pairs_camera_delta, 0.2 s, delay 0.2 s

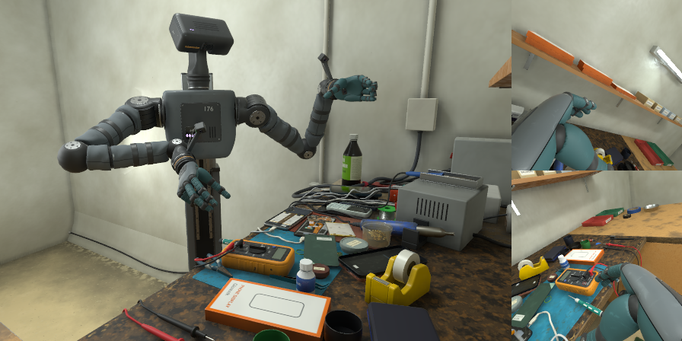R -91 71 812, 77 63 -10, -25 15 -96, 89, tips 15 -4 124, 23 99 125, 6 100 125, -10 40 66, -21 39 59. L 250 -217 897, -39 44 -81, -86 13 49, 96, tips 15 12 123, 21 -106 124, 4 -106 125, -13 -107 122, -28 -104 102. Camera 342, -1 -98 -22

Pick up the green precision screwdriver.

R: position x=-7 y=+6 z=+0 rotation rx=-15.5 ry=-1.8 rz=-0.2 grip=-35 thumb thumb_x=+0 thumb_y=+18 thumb_z=+0 index index_x=+0 index_y=-18 index_z=+0 middle middle_x=+0 middle_y=-19 middle_z=+0 ring ring_x=+0 ring_y=+0 ring_z=+0 little little_x=+0 little_y=+0 little_z=+0 | L: position x=+0 y=+0 z=+0 rotation rx=-0.1 ry=+0.0 rz=+0.0
